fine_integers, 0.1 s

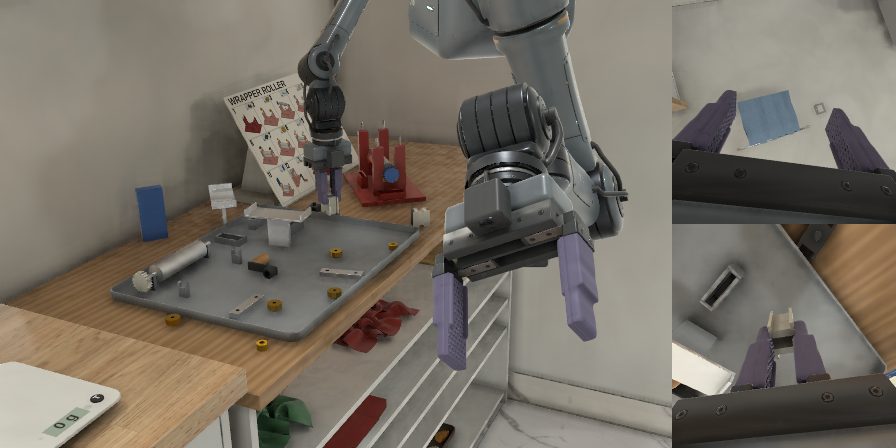R 209 -442 937, 1 0 -100, -91 -40 -1, 23. L 161 703 1208, 19 82 -54, -77 47 44, 94. Base. Camera 331 1212 1499, -8 -93 -35, -99 10 -4
20860,-44213,93655,-26289,17129,-70,2270,16139,70255,120811,-9063,21679,10424,9400,0,0,0

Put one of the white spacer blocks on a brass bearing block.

19501,-47669,95255,-27215,15610,-66,0,16115,70251,120799,-9064,21681,10428,9400,6,1,-2
